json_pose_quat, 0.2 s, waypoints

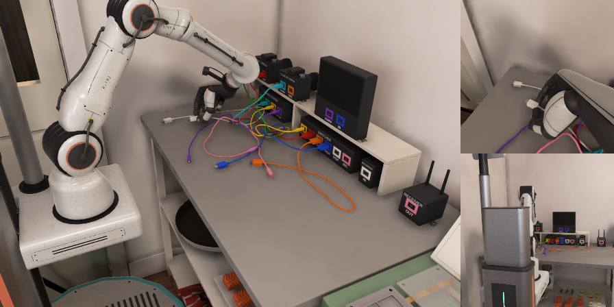R 493 282 884, -43 5 -90, 11 99 0, 3, tips 25 48 154, 26 82 156, 9 62 99, -14 57 89, -30 56 80. Base. Camera 55 -946 1504, 36 78 -51, 91 -42 -1
{"arm": {"position": [0.493, 0.282, 0.884], "rotation": [0.219, -0.051, -0.974, -0.013], "gripper": 0.003, "thumb": [0.025, 0.048, 0.154], "index": [0.026, 0.082, 0.156], "middle": [0.009, 0.062, 0.099], "ring": [-0.014, 0.057, 0.089], "little": [-0.030, 0.056, 0.080]}, "base": [0.000, 0.000, 0.000]}

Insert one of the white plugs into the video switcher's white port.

{"arm": {"position": [0.493, 0.282, 0.892], "rotation": [0.221, -0.051, -0.974, -0.013], "gripper": 0.000, "thumb": [0.025, 0.053, 0.152], "index": [0.027, 0.077, 0.154], "middle": [0.009, 0.062, 0.095], "ring": [-0.015, 0.057, 0.085], "little": [-0.029, 0.057, 0.078]}, "base": [0.000, -0.001, 0.000]}
